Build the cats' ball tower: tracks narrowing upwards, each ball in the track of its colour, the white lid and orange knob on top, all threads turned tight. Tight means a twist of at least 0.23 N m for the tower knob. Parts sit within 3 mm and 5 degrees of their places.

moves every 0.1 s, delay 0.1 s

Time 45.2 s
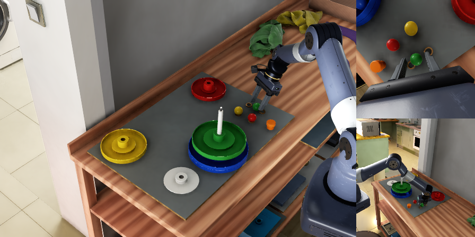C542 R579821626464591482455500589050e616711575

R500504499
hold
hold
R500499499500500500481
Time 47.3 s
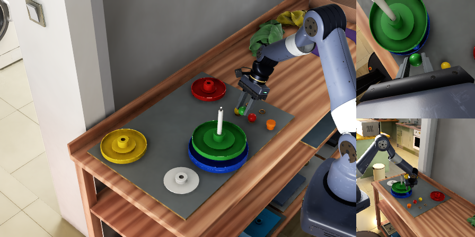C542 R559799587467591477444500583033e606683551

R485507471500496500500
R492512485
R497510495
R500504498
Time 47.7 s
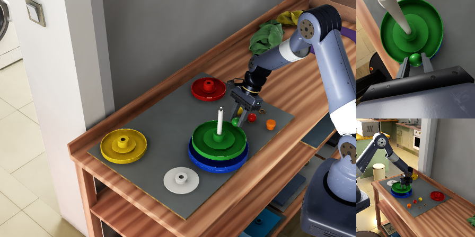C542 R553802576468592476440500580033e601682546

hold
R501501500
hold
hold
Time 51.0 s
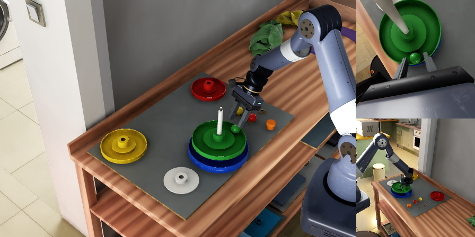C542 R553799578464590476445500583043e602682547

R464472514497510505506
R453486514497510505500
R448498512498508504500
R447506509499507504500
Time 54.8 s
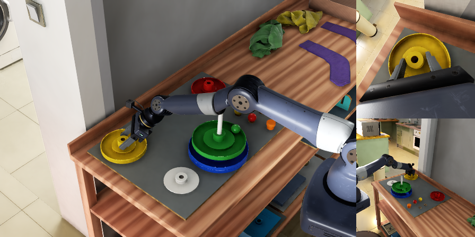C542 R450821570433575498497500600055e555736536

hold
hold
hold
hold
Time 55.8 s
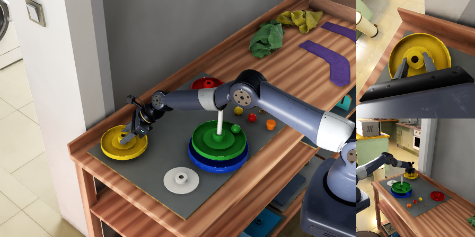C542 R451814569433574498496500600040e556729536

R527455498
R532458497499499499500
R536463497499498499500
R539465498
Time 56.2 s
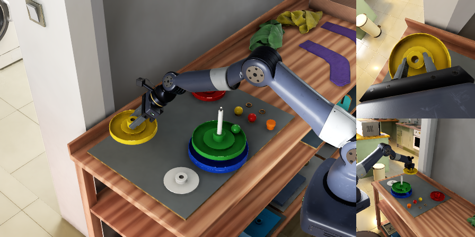C542 R462794569433574497495500600040e564707535

R540467497500499500500
R543468497500499500500
R544470497
R545472498500499500500
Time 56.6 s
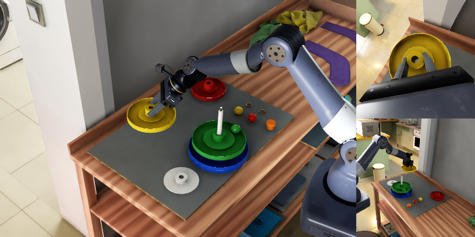C542 R479780568433574495493500600040e577689532

R546473497
R545475497500499499500
R546476497500498499500
R547477497
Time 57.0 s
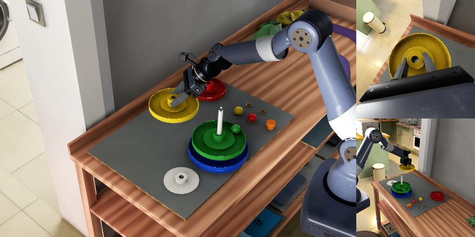C542 R499768567433574495492500600040e593675527

R548479497
R548482497500499500500
R550486497500498500500
R547498497
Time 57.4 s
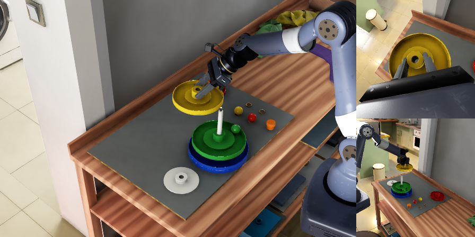C542 R519759566433574494490500600040e608666521

R541510497
R526516499500499499500
R511516500
R502511500
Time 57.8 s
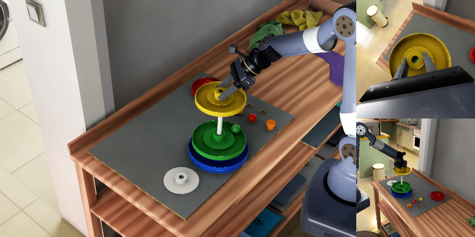C542 R536761565433574493489500599040e616663518

R500505500
R500502500
hold
hold
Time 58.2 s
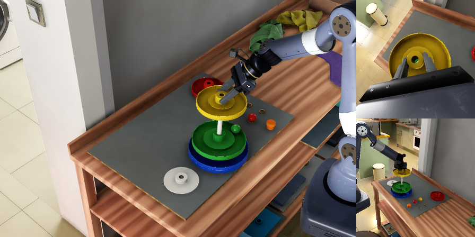C542 R537764565434575492488500599040e614664520

hold
R501505499
R501511499
R501513499
R500514500
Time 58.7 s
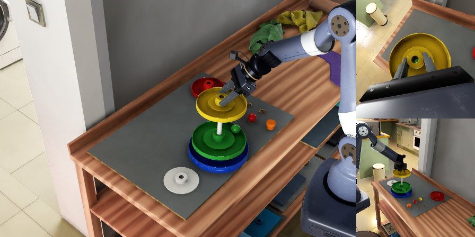C542 R537767565434575492488500599040e613664521

R500517500
R501522500
R501529500
R501536500
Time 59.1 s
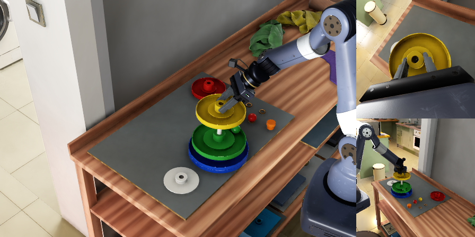C542 R537775565434575492488500599040e610667526

R501539499
R501536500
R501528500
R500517500
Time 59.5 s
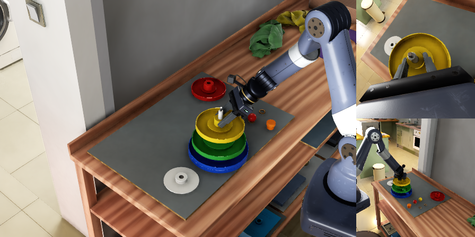C542 R537792565434575492488500599040e602675536

R500510499
R501505499
R501502500
hold
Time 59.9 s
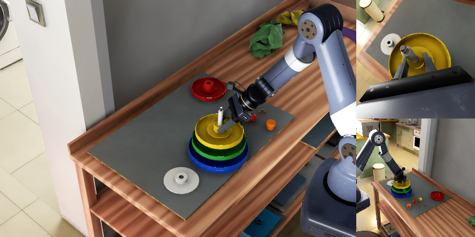C542 R537797565433574492488500599040e600678539

hold
R501502500500499500516
hold
hold
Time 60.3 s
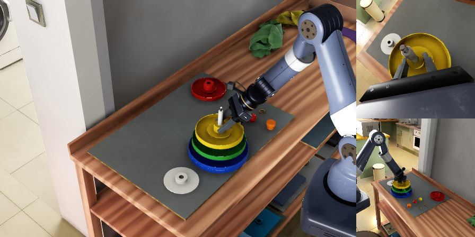C542 R537797565434574492488500599046e600678539

hold
hold
hold
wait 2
R500492499500501500500
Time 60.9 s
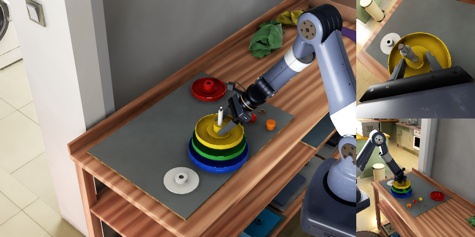C542 R537797565434574492488500599056e600678540

R500482500500501499500
R501469500500501498500
R502457501500502497500
R503450503500503496500
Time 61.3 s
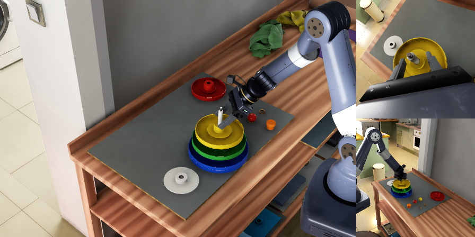C542 R537788565435576493489500599056e603674535

R504450507500503496500
R507453515501504495500
R511461524500505493497
R516483534500505493500
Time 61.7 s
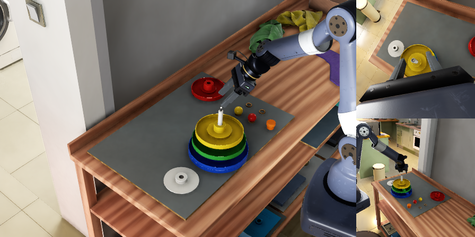C542 R539766570441580497495500600056e613665522

R519507541500505493500
R519524541500504494500
R517532537500503495500
R516537534500503496500
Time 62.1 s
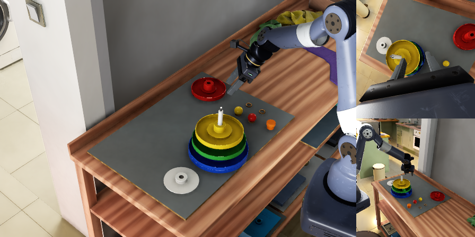C542 R546771587449586500501500600053e613667528

R515538532500503497500
R515540531500503497500
R514539530500502497497
R514539530501502497500
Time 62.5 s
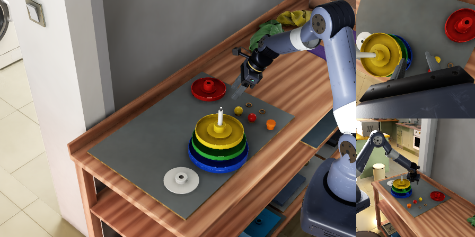C542 R553788602453588502505501600052e609677544

R515539530501503497500
R514539528500503497500
R512536526500502497500
R508527517500501497500
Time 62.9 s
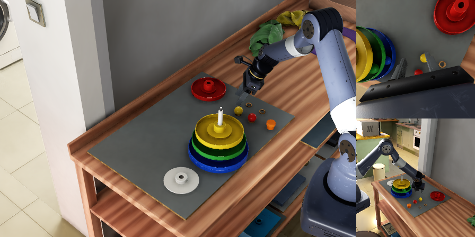C542 R558806615458591503509501600050e607690558

R505518509
R503509504
R501503501501501500500
R500501499
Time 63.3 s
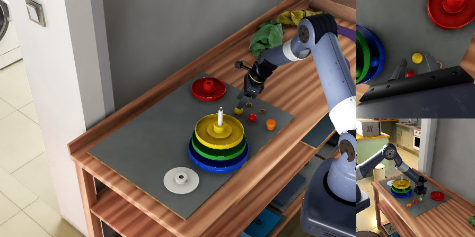C542 R560813619459591503509500600050e606697564

hold
hold
hold
R501503499
R501508499
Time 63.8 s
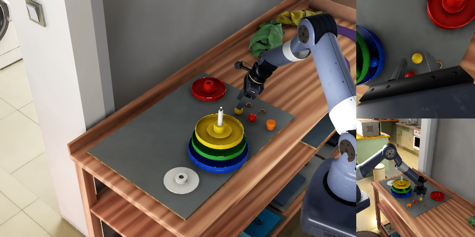C542 R560813619460591504510500600050e606697563

R501515500
R500518500
R500516499
R500511499
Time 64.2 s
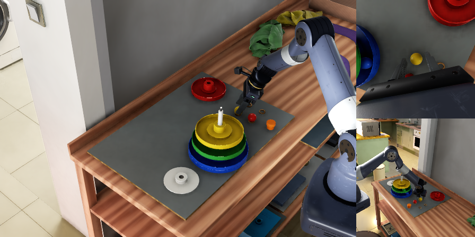C542 R560820619460591504510500600050e605701566

R501506500
R501503500
R500501499
hold
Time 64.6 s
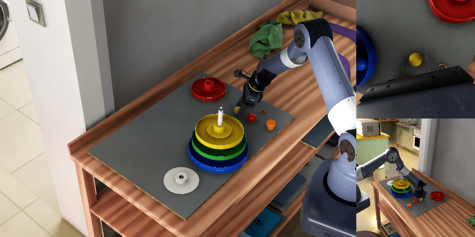C542 R560823619460591504510500600050e605704567

hold
R501499499500500500481
hold
hold
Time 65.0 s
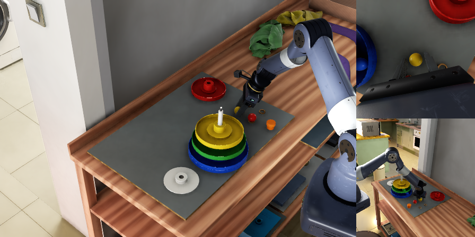C542 R560823619460591504510500600042e605703567

hold
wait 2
R500492499500499500500
R500482498
R500469494500498500500
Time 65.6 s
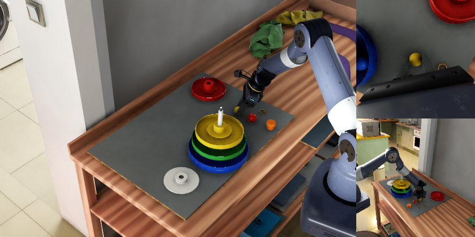C542 R560821619460591504509500600033e605701566

R499460489500496500500
R497456481500496500500
R496457473500496500500
R495462465500495500500
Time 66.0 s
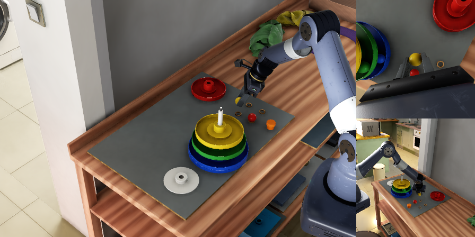C542 R560806614460591502505500600033e607691559

R495469459500495500500
R494476455499496500500
R493481452499496500500
R493485451500496500500
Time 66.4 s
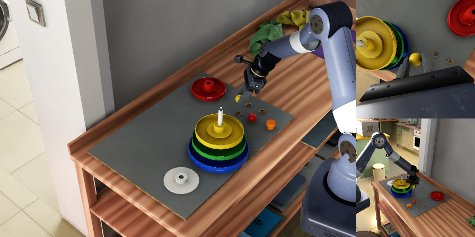C542 R557792597459591499498500600033e609678545

R493489450500496500500
R494496452499495500500
R494502456499495500500
R496509470500496500500
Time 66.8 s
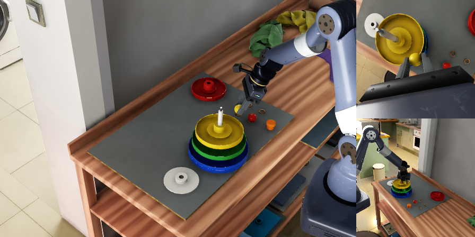C542 R555788575460592497492500600033e609670531

R499512486
R500510496499499500500
R500504500
R500501500
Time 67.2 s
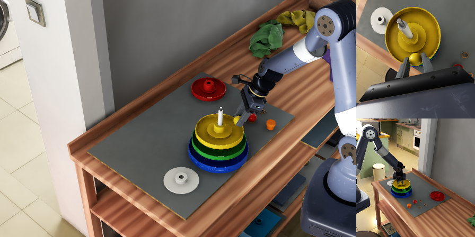C542 R554792567460592495488500599033e608669530

hold
R501500500
hold
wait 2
R500506500
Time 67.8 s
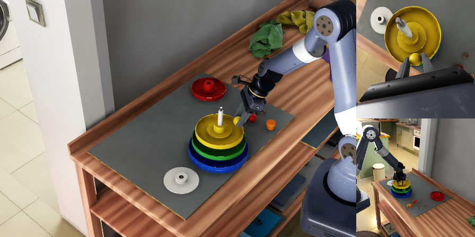C542 R554792567460592495488500599033e607670530

R500512500
R501514500
R501513500
R501510500
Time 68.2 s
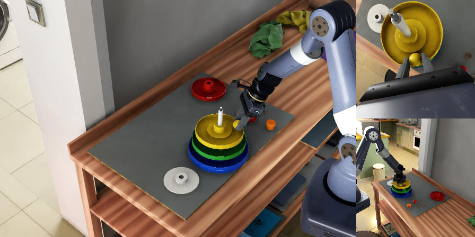C542 R554797567460592495488500599033e605672533

R500505500
hold
hold
hold
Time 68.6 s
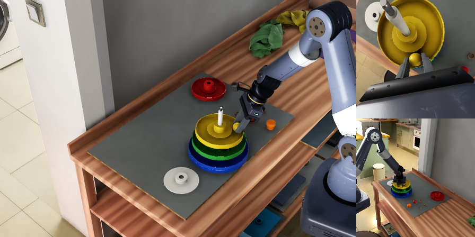C542 R554799567460592495488500599033e604673535

R501499500500500500510
hold
hold
R500500499
hold
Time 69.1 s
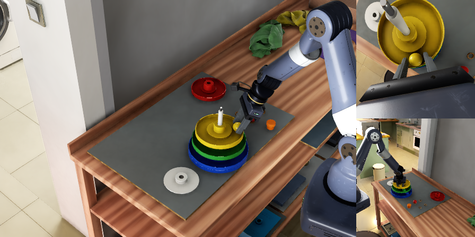C542 R554799567460592495488500599043e604673535

hold
hold
R501491500500501501500
R501481502500503502500
R501468508500506503500
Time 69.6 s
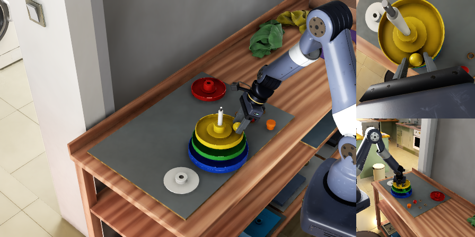C542 R554798567460591495488500599043e605673534

R502460516500510504504
R503464530500512505500
R504477543500513506503
R504494551500512506500
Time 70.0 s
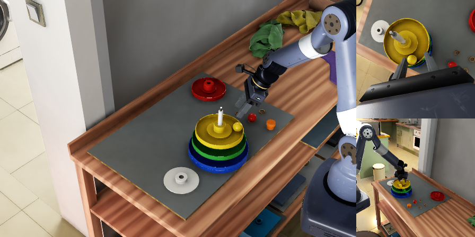C542 R554783575454589501502500600047e612667528

R504506553501510505503
R502513553501509504500
R500516553501509504500
R496517551502509504500
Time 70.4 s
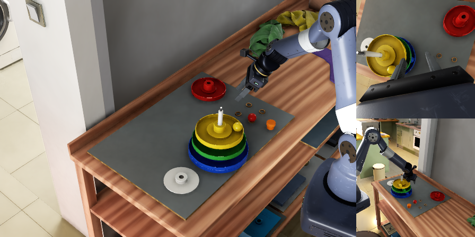C542 R555784598448585509518501598053e612673540

R493517550502509503503
R489517550502509503500
R485517549502509504500
R481517547502509504500
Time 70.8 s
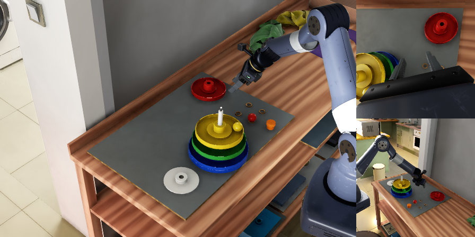C542 R552792620446582517531500595056e608685554

R477517546502509504500
R475516545503509504500
R473517545503509504500
R473518542503508504500
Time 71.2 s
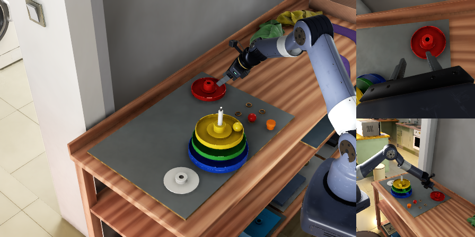C542 R542800641444579527544500590056e603701565

R476518538502508503500
R483516527502507502500
R490512514502505502500
R495507506
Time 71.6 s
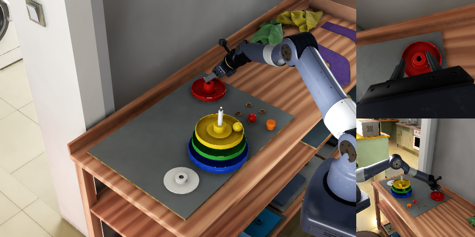C542 R532808657445576535554500584056e597719572

R498503501
R500501499
hold
hold
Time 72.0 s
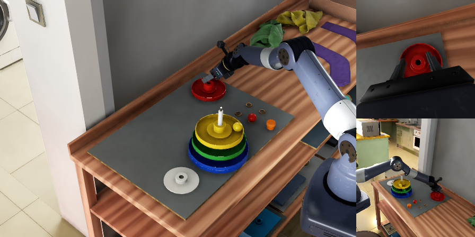C542 R531810659444575537556500583056e596723572

R500499499
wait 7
R501502499
R502507499
R502514499
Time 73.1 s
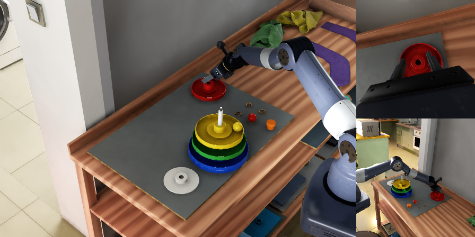C542 R531811659444575537555500583056e596723572

R502518499
R502515499
R502510499
R501505499
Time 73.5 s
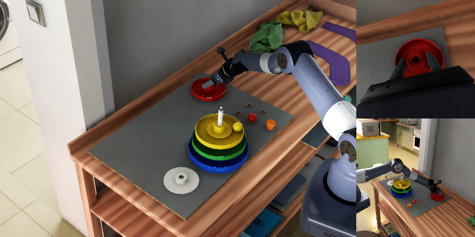C542 R531818659445575537555500583056e596727574

R500503499
R500501499
hold
R501499499500500500481
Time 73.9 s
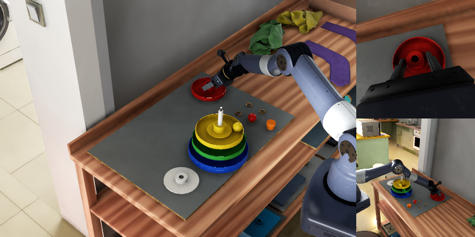C542 R531820659444575537555500583056e595729574

hold
hold
hold
hold
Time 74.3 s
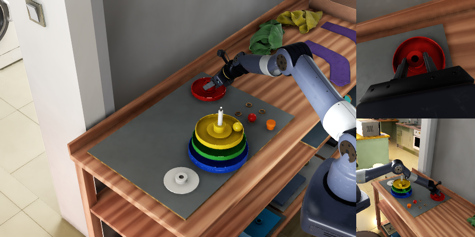C542 R531820659445575537555500583041e595729574

hold
R500491498500498500500
R501482496500497500500
R501470489500494500500
R501461480500491500500
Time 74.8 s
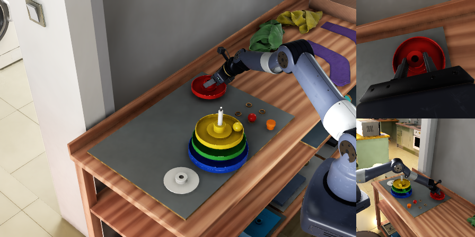C542 R531813656443575534551500586041e597723573

R501458472500490500500
R502459466500490500500
R502463461500490500500
R502465458500489500500
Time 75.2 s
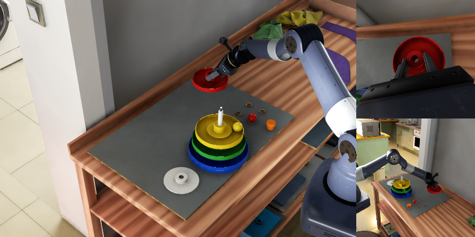C542 R532798645439574527540500592041e599709568

R501466457500489500500
R501468456500490500500
R502469454499490500500
R502471455499490500500
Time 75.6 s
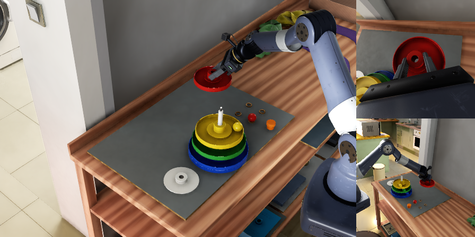C542 R533784626435574517525499597041e602691557

R502471454500490500500
R502473453500490500500
R502473454499490500500
R502473453499490500500
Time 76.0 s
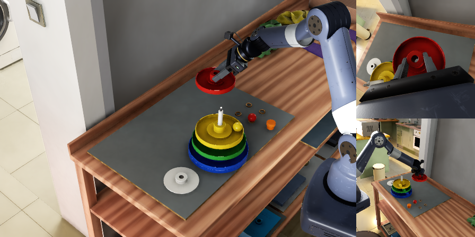C542 R534771606433574507510500599041e607678544

R502475453500490500500
R502476451500489500500
R502480451499488499500
R503484450500487499500
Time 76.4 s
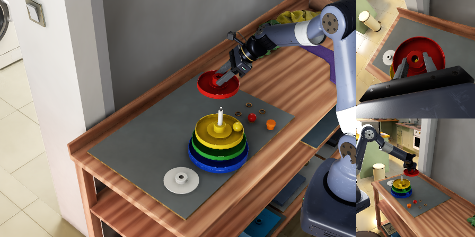C542 R535760585433574497495500600041e612669531

R502496452500485500500
R502507457499485500500
R501514475499489500500
R501516489500494500500
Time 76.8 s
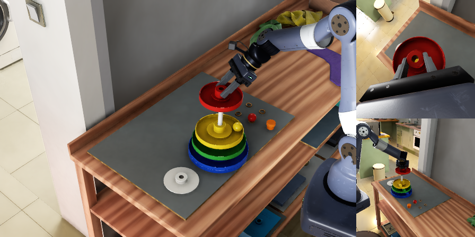C542 R537760566436575483474500597041e614664522

R501512497500497500500
hold
R501501500
R500501500
